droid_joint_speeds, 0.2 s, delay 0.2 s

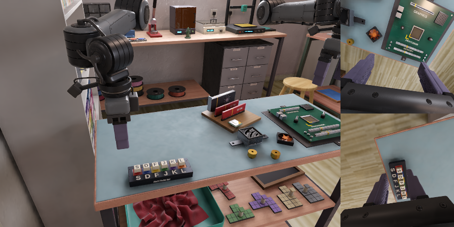R joints 19 19 35 62 -72 -86 -44, 450 -510 143, 0 0 -100, -97 23 0, 40. L joints 18 -4 -12 85 1 -103 12, 524 139 217, 0 0 -100, 0 100 0, 94. Torso joints 702. Base. Camera 908 -599 472, -78 38 -50, 43 90 0

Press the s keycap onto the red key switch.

done
